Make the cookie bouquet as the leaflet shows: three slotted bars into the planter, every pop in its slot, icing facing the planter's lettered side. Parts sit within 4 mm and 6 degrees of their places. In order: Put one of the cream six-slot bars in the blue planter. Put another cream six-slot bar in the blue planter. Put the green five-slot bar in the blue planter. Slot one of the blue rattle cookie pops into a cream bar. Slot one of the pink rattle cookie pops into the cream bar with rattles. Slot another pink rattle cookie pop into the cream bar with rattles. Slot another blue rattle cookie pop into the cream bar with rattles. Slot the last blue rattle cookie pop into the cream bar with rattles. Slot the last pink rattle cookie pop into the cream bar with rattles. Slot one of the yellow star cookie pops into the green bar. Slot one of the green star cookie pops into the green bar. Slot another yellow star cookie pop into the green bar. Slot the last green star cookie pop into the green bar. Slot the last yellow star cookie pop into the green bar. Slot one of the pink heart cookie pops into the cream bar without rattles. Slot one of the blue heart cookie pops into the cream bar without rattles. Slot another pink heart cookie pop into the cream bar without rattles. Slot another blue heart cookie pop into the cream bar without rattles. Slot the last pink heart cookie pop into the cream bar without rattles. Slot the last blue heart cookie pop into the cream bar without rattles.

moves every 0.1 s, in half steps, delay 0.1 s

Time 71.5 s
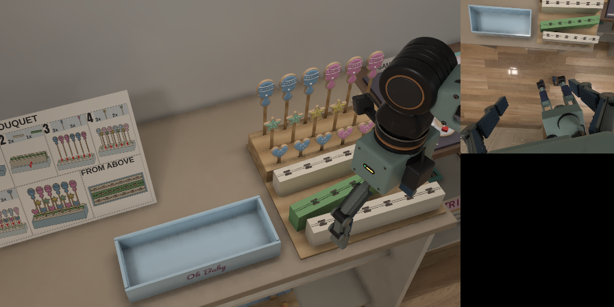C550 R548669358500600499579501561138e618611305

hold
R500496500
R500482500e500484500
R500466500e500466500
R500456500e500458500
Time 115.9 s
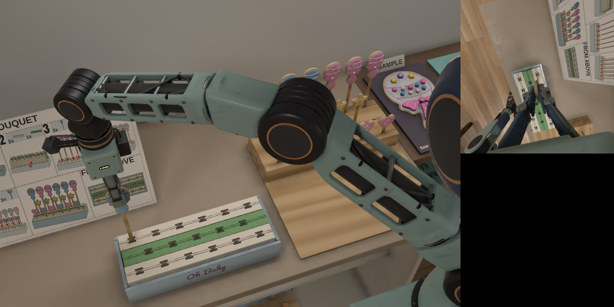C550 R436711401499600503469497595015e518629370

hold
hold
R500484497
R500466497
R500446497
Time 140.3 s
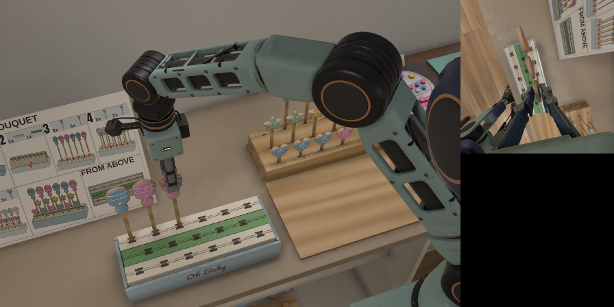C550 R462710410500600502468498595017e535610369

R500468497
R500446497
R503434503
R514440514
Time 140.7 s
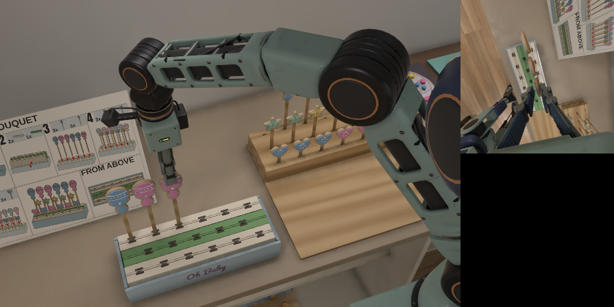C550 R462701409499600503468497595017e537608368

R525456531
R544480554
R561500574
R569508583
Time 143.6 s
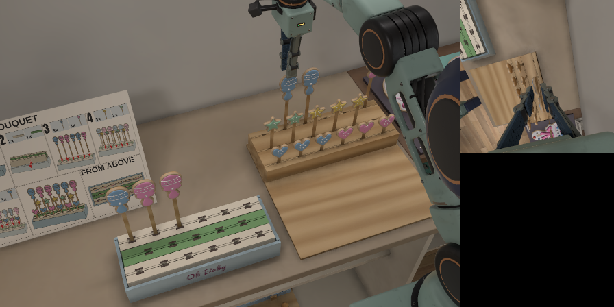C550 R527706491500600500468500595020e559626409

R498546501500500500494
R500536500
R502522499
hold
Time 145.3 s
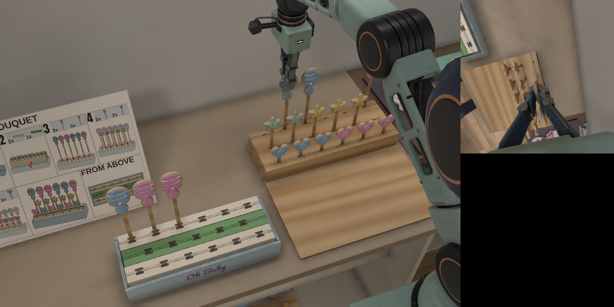C550 R527716490500600500468500595007e559628410

R497430500
R484428490
R467432478
R439456460
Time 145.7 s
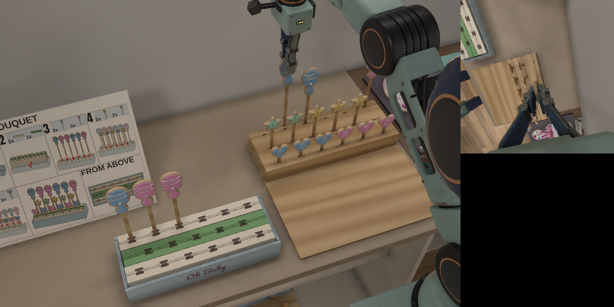C550 R526702490499600500468500595007e559625408

R417480446
R411492436
R415494428e462474456
R425494419e468466449
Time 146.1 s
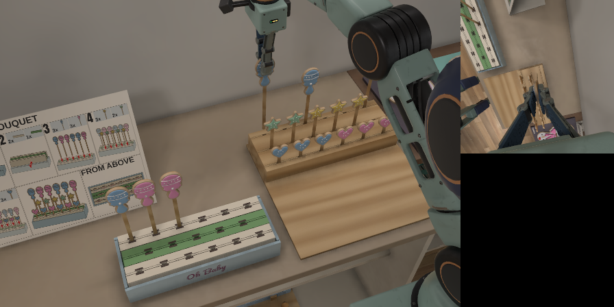C550 R510695478500600500468500595007e553621402

R435496411e481462446
R445498405
R450500401
R451500400
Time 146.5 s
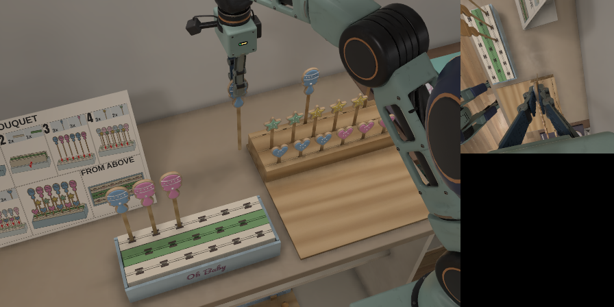C550 R496695462500600500468500595007e548613389

R453500402
R451500400
R450500399
R451500400
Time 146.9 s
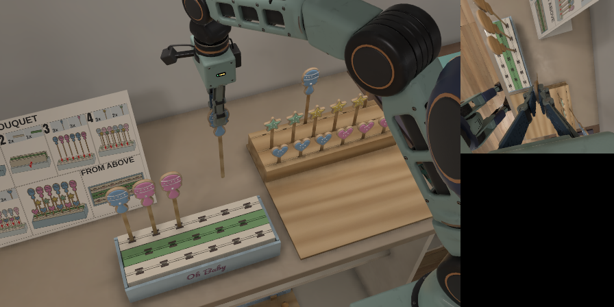C550 R485695437500600500468500595007e547606378

R455502408
R468512433
R481526458
R490526482498502501500
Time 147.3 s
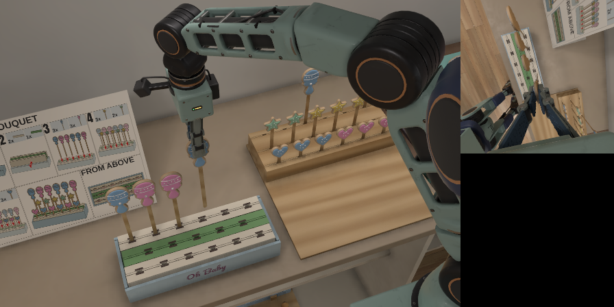C550 R475696418500600500468500595007e546603370

R496518495
R500508500
R501504502
hold
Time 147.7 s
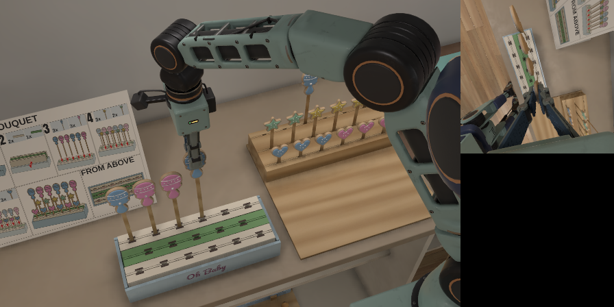C550 R474700415500600500469500595007e545604369

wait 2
R500500500
R499504498
R499508498
R499510498
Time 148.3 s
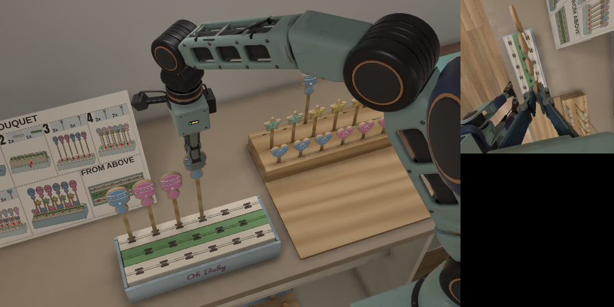C550 R474701415500600500469500595007e545604370

R500510500
R500508500
R500508500
R500510500
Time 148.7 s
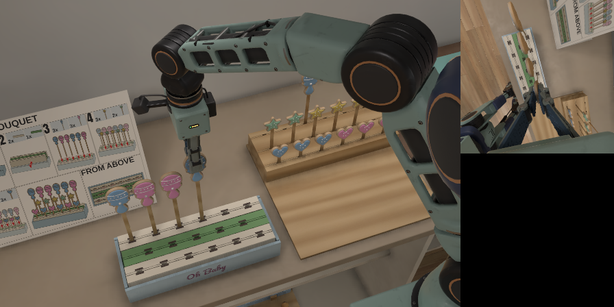C550 R474703415500600500469500595007e544604370

R502512499503500500500
R500510497
R500508497
R500510497
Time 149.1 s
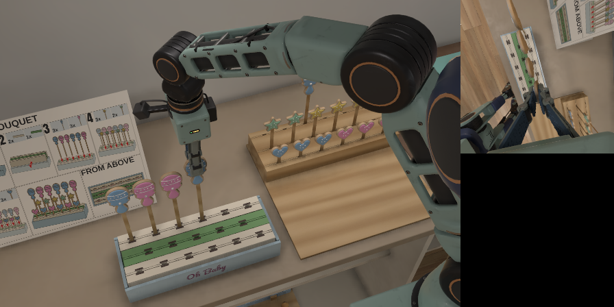C550 R474705415500600501469499595007e544604370

R500512497
R500510497501498502500
R500510497
R500508497503500500500
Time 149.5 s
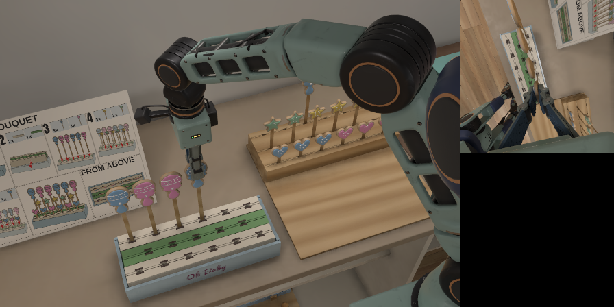C550 R474708414499600502468498595007e544604370

R500510497
R502510499
R500508500
R500504500
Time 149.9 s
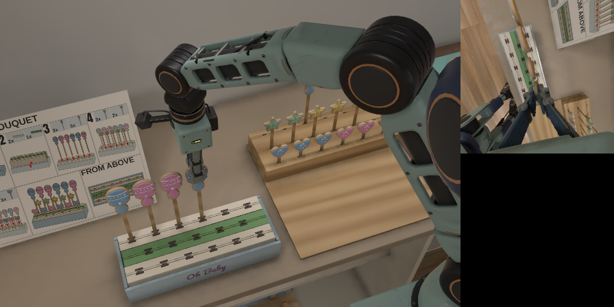C550 R474710414499600503468497595007e543604369

hold
hold
R500500500500500500510
hold
hold
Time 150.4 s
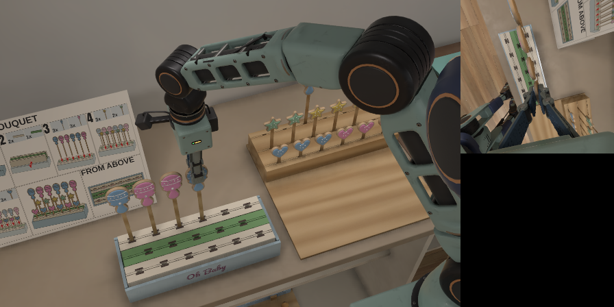C550 R474710414499600503468497595007e543604369

hold
hold
hold
hold
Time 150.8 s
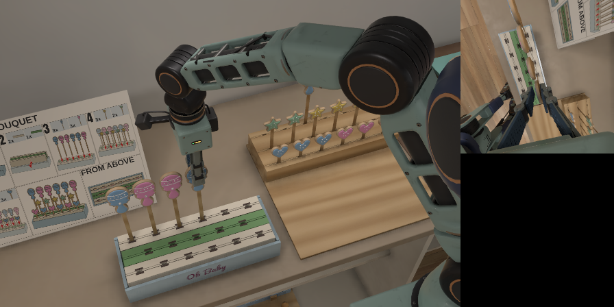C550 R474710414499600503468497595017e543604369

R500486500
R502468499
R502448499
R503436500
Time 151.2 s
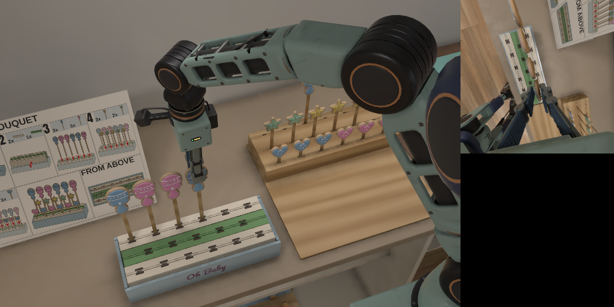C550 R474707414499600503468497595017e544603369

R511440514
R525456531
R547478557
R564498574497500500500
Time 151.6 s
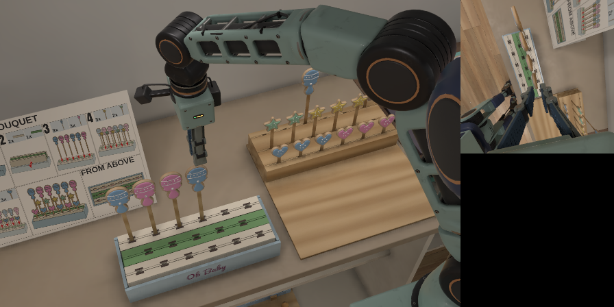C550 R477694417499600503468497595017e549601368

R569508583e514504527
R570508585499500498503
R570508585
R570506585
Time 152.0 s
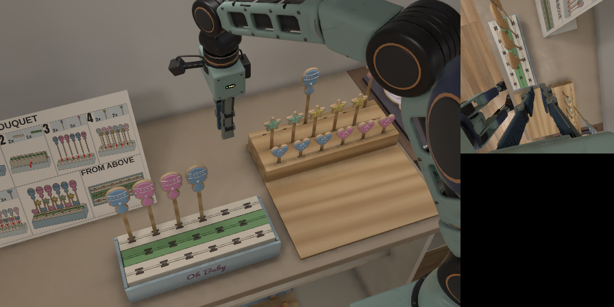C550 R492695434499600502468498595017e553601373

R570506585
R570508582
R571508586499500498500
R570508585
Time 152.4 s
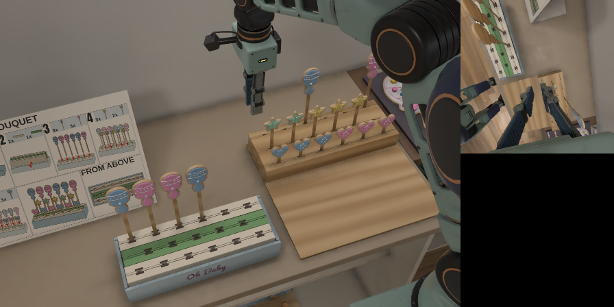C550 R507696453499600502468498595020e556604382

R570508585
R569506583
R570506585
R571508586
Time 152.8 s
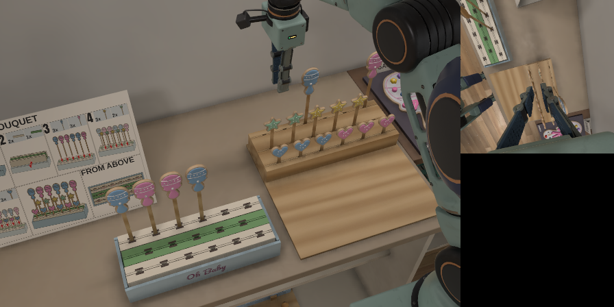C550 R522698472500600500468500595020e560610394

R570508585500500500500
R565508579
R548520559
R528530534
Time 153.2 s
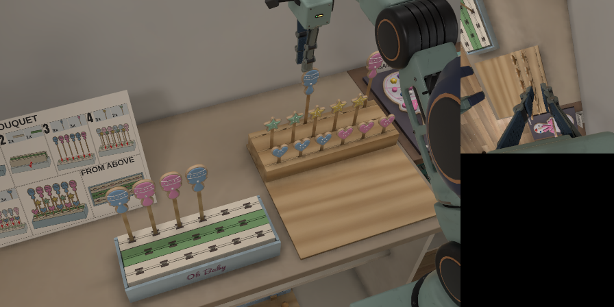C550 R538699491499600500468500595020e564622407

R510526515
R501516504502500499500
R500508500
R500504500
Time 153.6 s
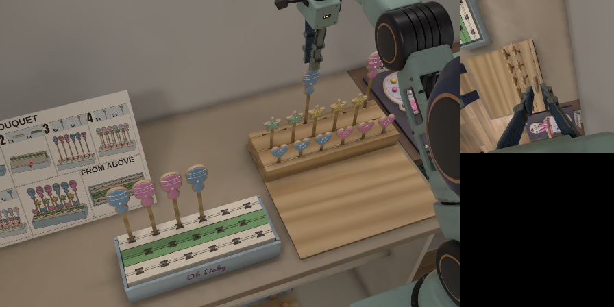C550 R541705495500600500468500595020e565626411

hold
hold
hold
R499516498
R502532499500500500496
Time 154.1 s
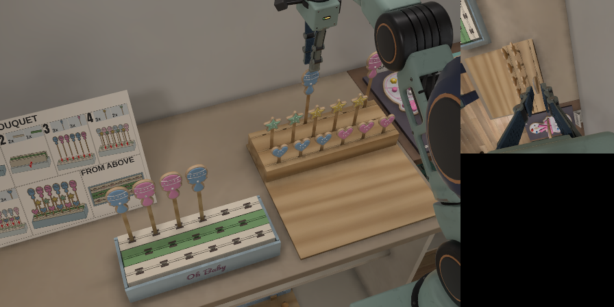C550 R541705495500600500468500595020e565626411

R502544499
R500546500500500500494
R500536500
R500520500500500500494
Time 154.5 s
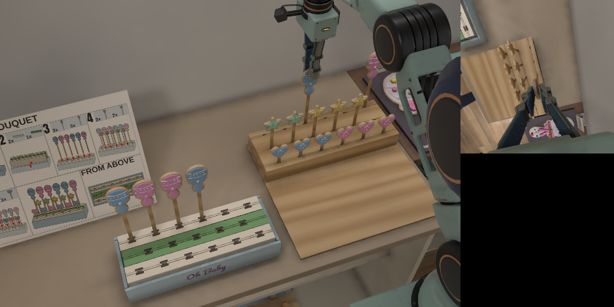C550 R542714495500600500468500595013e565627412

R500510500
hold
R500506500
hold
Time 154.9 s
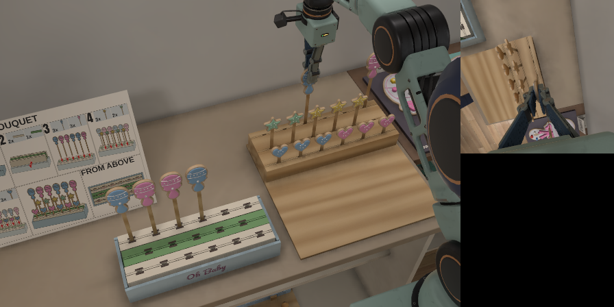C550 R542716495500600500468500595008e565628412

hold
R499490498
R499472498
R500446500
R499430498e495488488
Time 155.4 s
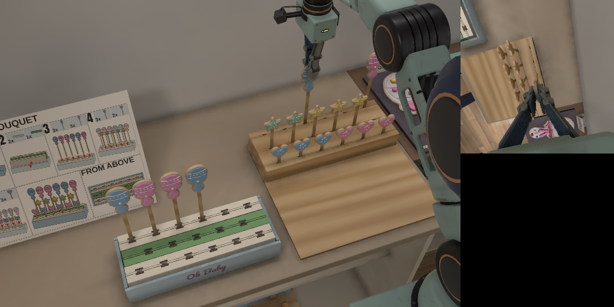C550 R542712495500600500468500595008e565627412

R486426493
R466434484
R442456470
R419480458
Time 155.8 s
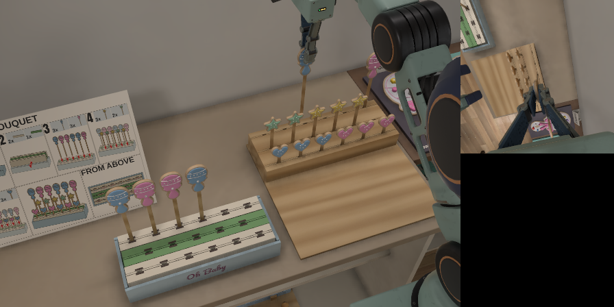C550 R537697493500600500468500595008e564624409

R408492451
R408494451
R408494448
R415496443
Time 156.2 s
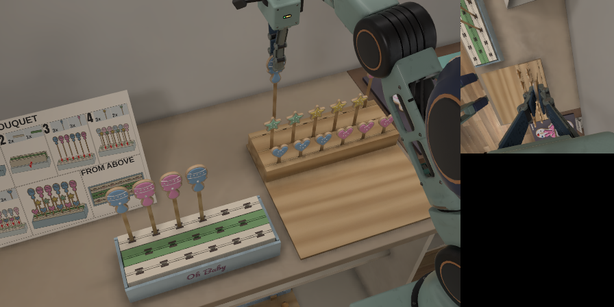C550 R517695482500600500468500595008e556621403

R424496433
R435496421
R449496410
R462498404
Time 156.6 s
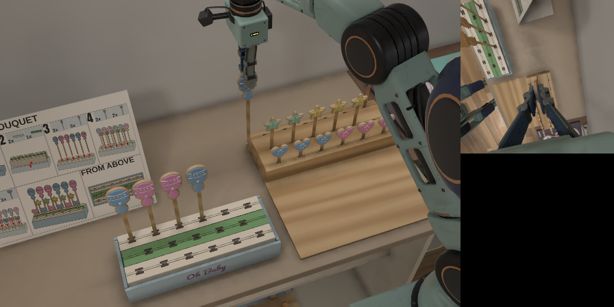C550 R501694466500600500468500595008e550616395

R469498399
R473498398
R471500399498500501500
R471500399
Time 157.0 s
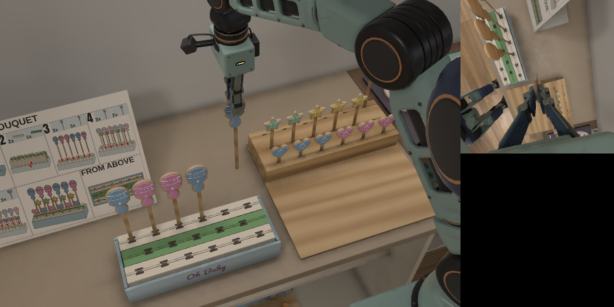C550 R495694447500600501468500595008e551606381

R474500402
R473502408
R481514433e498488466
R489526462
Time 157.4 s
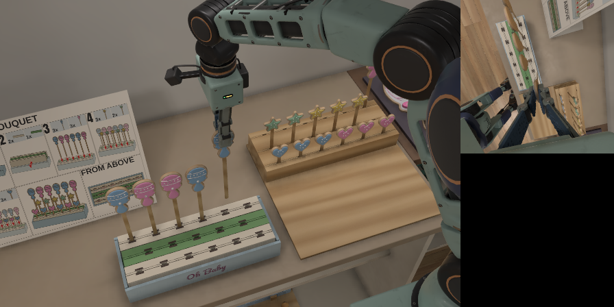C550 R488695423500600500468499595008e553599370

R496526483
R500516497
R500508500
hold
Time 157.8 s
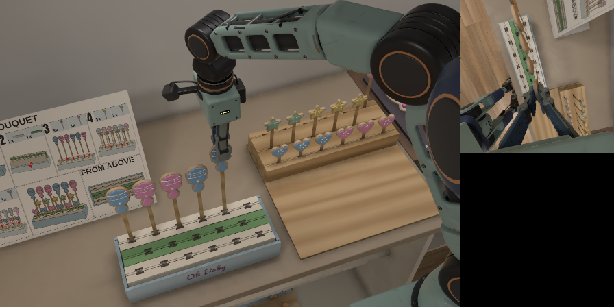C550 R488699420500600500468500595008e552599367

hold
R501500502
hold
hold
hold
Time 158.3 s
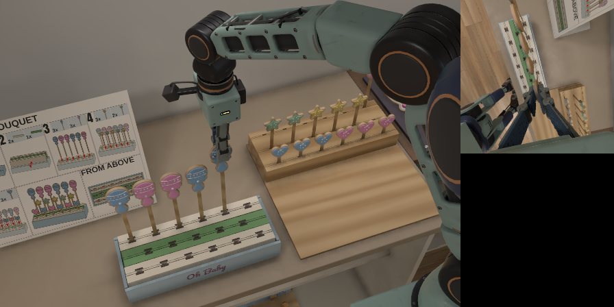C550 R488700420500600500468500595008e552599368

R498502501
R500504503
R500508503
R500510500
R500510500
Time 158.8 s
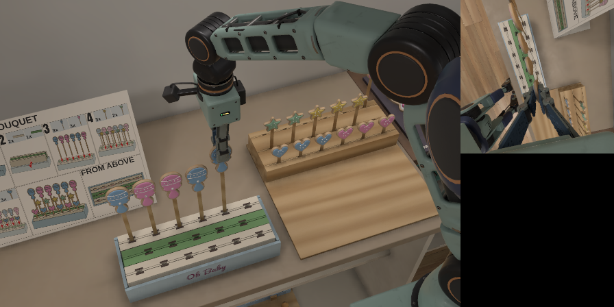C550 R488701420500600500468500595008e552600368

R502510499
R502510499
R500510497503502500500
R500510497
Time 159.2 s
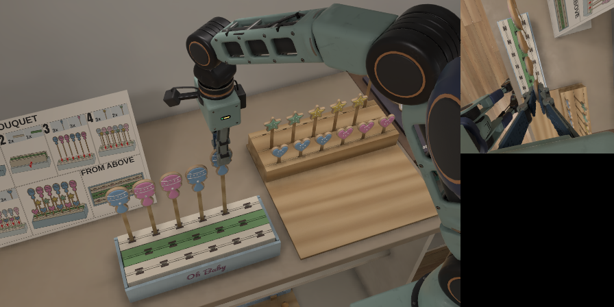C550 R488703420500600500468500595008e551600368

R500510497
R502510499
R500510497
R500510497503498500500
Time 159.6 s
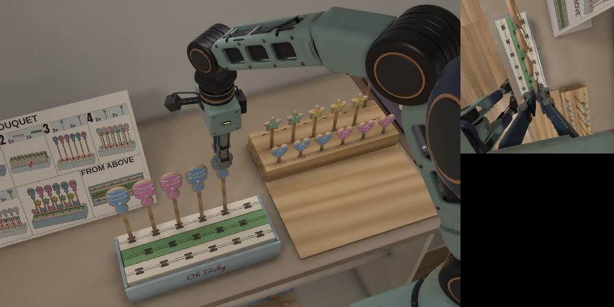C550 R488706420500600501469499595008e551600368

R500510497
R500510497
R500510497
R500510497
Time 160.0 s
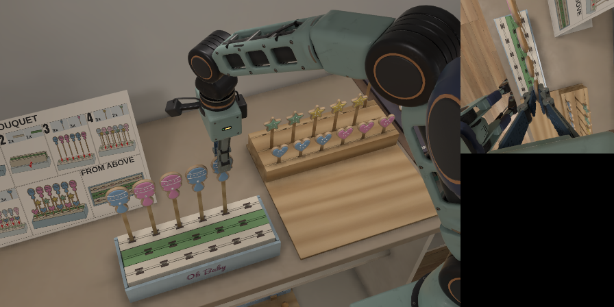C550 R488708419500600502468498595008e551600368

R500510500
R500506500
R500502500
hold
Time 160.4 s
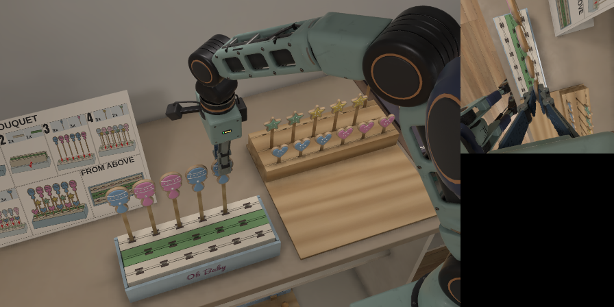C550 R488710419500600502468498595008e550600368

hold
R500500500501500502510
hold
hold
hold
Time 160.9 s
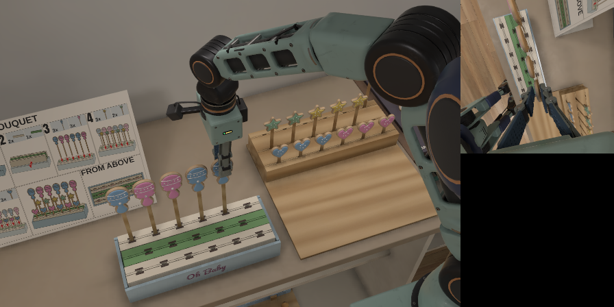C550 R488709419499600503468497595018e550600368

hold
hold
R500486500
R500468497
R500448497
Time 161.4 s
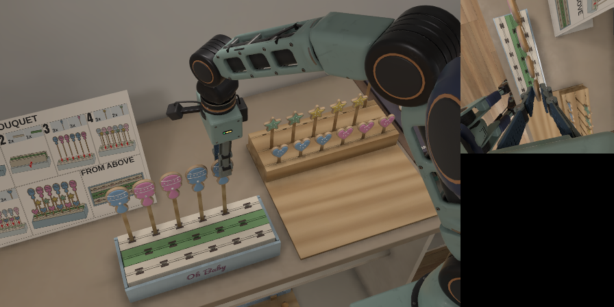C550 R488708419499600503468497595018e551600368

R503436500
R516442513499502498500
R531454529
R555480551
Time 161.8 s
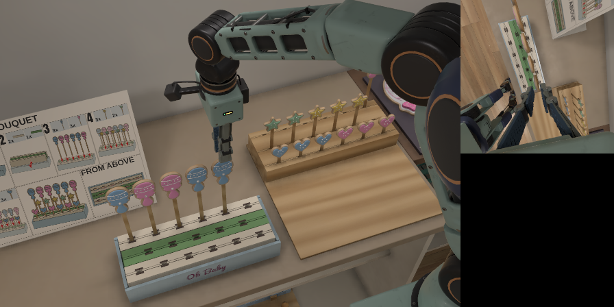C550 R489696419499600503468497595018e555597365

R573498570
R581506576
R581506576
R584506576499500498500
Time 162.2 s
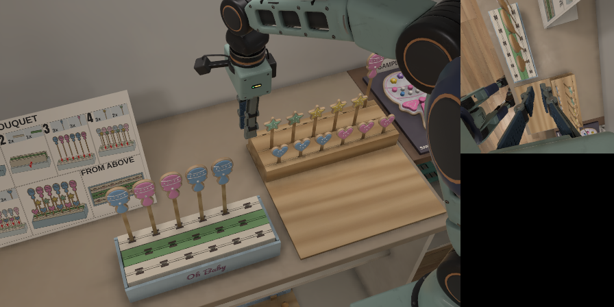C550 R504694433499600502469497595018e560596369

R581506576
R581506576
R582506578500500500503
R581506576
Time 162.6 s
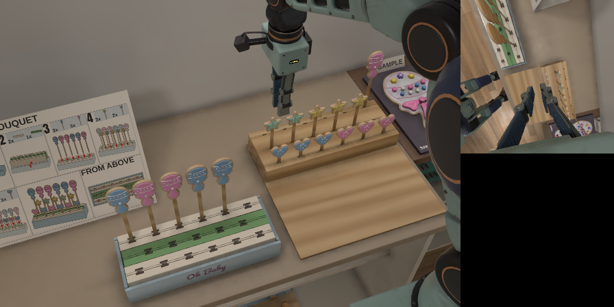C550 R522695450499600501469498595018e564598376

R581508576
R581506576e507522543
R581506576500500497500e508526548
R581506576e518532553
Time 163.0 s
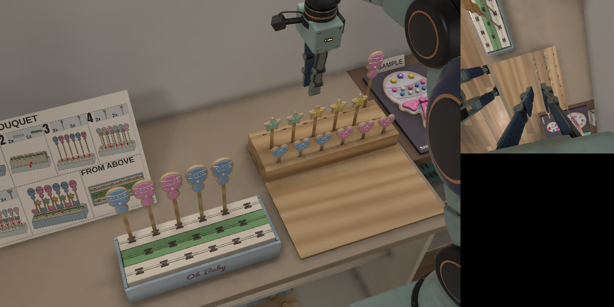C550 R540696467499600501468499595021e567603386

R581508576e522534555
R582506575e523540556
R581506576500500500500e527546558
R579506577
